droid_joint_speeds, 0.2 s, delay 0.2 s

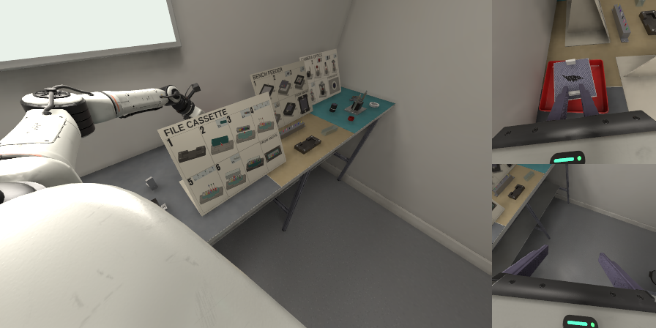R joints 47 130 -12 142 -58 62 36, 326 -328 323, 56 4 -83, 0 -100 -5, 128. L joints 81 73 -96 62 -65 39 -31, 605 587 77, 64 -9 -77, -14 -99 0, 27. Torso joints 402. Base. Head 36 45. Camera 135 48 514, 57 42 -71, 59 -80 0

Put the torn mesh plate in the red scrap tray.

[0.01, 0.00, -0.01, 0.00, 0.00, 0.00, 0.00, 0.00, -0.29, -0.11, 0.06, -0.16, 0.25, -0.17, -0.27, 1.00, 0.000, 0.000, 0.000, 0.00, 0.00, 0.00]
